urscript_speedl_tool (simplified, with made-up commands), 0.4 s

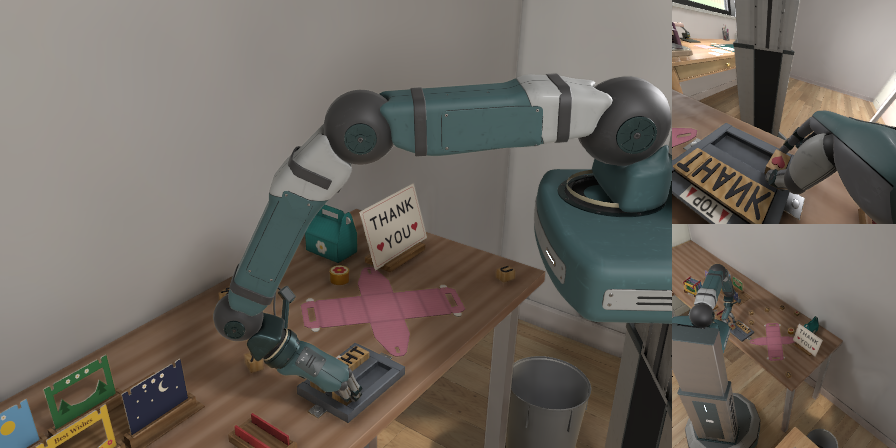R -13 776 921, 28 86 42, 80 3 -60, 15, tips 15 26 124, 15 68 125, 6 44 63. Base. Camera 811, -1 45 89, 100 3 0

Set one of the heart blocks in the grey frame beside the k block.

speedl(in_tool([0.024, -0.001, -0.042, 0.00, 0.01, 0.00]), a=5)
rq_move(255)
set_thumb([0.000, 0.000, 0.000])
set_index([0.000, 0.000, 0.000])
set_middle([0.000, 0.000, 0.000])
set_base([0.000, 0.000, 0.000])
